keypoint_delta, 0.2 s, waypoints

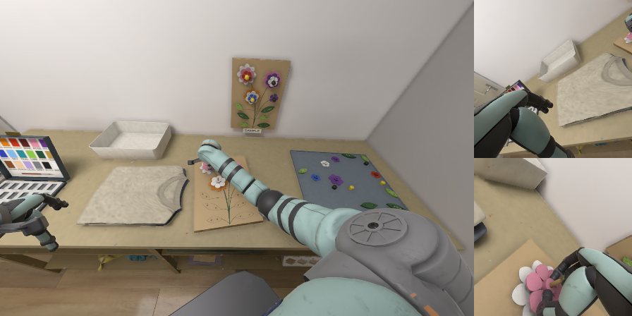R -108 574 526, 0 100 0, -13 0 99, 8, tips 14 22 91, 15 48 92, 5 38 54. L -367 354 141, 0 100 0, 50 0 -87, 81, tips 13 10 103, 18 -89 104, 3 -90 105. Base. Head -30 40. Camera 607, 3 70 71, 100 -5 0

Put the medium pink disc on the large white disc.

R500501500499500504501500495t500501499i501497498m500500500 L500500500501500500501500500 B500500500
